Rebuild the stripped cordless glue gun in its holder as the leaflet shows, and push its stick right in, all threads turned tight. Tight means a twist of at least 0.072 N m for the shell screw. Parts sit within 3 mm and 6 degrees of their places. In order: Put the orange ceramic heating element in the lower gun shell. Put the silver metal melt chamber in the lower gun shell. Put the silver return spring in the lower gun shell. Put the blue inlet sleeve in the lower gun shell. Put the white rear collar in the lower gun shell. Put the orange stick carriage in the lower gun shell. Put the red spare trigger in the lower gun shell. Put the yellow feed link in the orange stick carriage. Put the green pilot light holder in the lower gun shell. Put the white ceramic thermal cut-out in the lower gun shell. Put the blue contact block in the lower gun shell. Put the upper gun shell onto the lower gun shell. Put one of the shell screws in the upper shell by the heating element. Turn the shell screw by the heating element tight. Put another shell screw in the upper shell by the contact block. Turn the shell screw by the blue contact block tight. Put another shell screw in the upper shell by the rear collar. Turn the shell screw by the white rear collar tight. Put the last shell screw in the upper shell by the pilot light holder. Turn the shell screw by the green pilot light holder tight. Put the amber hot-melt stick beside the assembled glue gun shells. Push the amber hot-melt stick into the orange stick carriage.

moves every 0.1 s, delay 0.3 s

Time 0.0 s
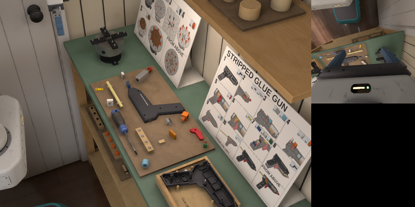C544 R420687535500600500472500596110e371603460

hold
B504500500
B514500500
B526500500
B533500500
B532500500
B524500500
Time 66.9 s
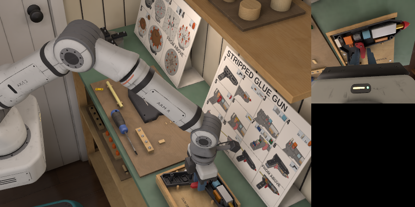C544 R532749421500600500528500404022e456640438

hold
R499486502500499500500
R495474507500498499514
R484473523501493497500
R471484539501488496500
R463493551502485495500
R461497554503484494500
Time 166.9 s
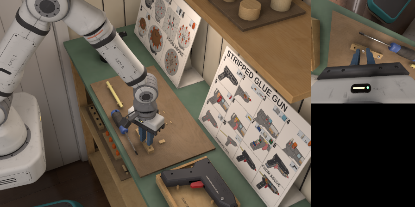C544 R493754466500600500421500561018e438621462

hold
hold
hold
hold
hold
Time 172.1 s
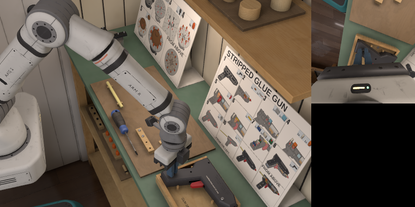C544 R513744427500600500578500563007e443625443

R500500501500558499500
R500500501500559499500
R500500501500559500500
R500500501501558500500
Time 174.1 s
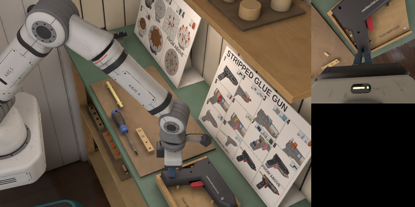C544 R513744427500600500500500400013e443625443

R500499500500448500500
R500499500500441500500
R500499500500440500500
R500500500500440500500
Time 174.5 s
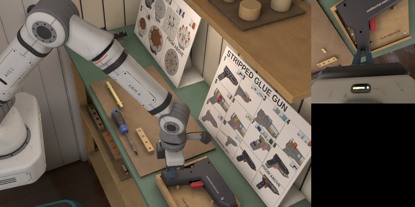C544 R513744427500600500529500404013e443625443

R500500500500440500500
R500500500500440500500
R500500500500440500500
R500500500500440500500
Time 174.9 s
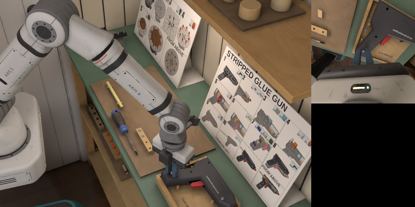C544 R513744427500600500590500457013e443625443

R500500500500440500500
R500500500500440500500
R500500500500440500500
R500500500500441500500
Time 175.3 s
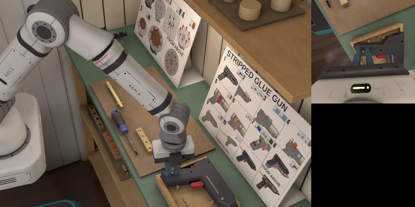C544 R513744427500600500592500539013e443625443

R500499500500441500500
R500499500499440500500
R500500500499440500500
R499500500500440500500
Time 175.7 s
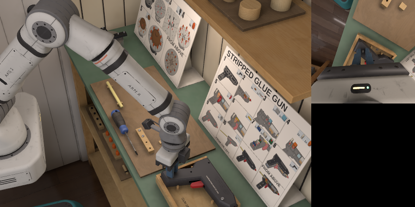C544 R513744427500600500534499594013e443625443

R499500500500440501500
R500499500500440500500
R500500500500440500500
R500500500500440500500
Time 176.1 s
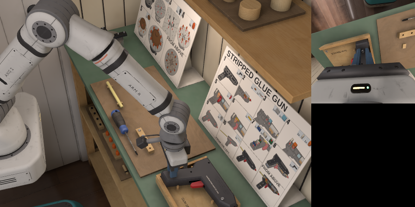C544 R513744427500600500453500588013e443625443

R500500500500440500500
R500500500500440500500
R500500500500441500500
R500500500500441500500
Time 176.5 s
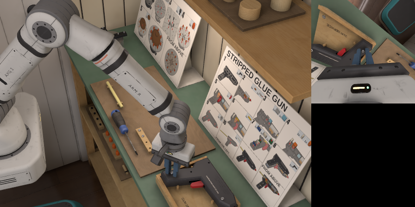C544 R513744427500600500403500524013e443625443

R500499500500440500500
R500499500500440500500
R500499500500453500500
R500500500500475500500
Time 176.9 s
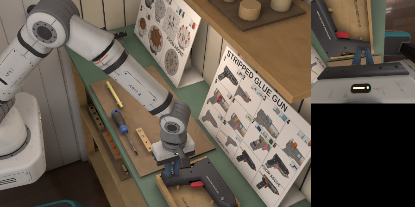C544 R513744427500600500417500444013e443625443

hold
hold
hold
R499502500
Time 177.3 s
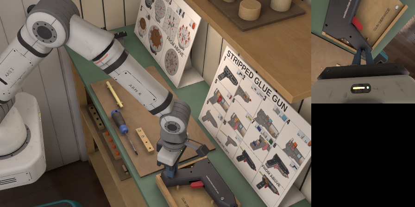C544 R513744427500600500457500410013e443625443

R499504500
R500504500
hold
hold
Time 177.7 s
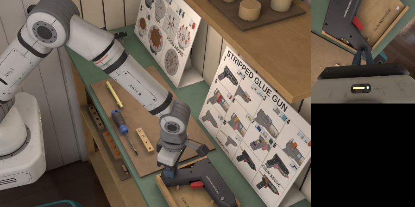C544 R513745427500600500457500410013e443626443

R500500500
R500499500500500500487
R500498500
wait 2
R501499500500503500500
R501499500500523500500
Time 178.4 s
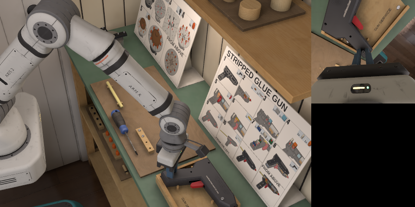C544 R513744427500600500457500410008e443626443

R500499500500544499500
R500500500500557499500
R500500500500560499500
R500499500500560500500
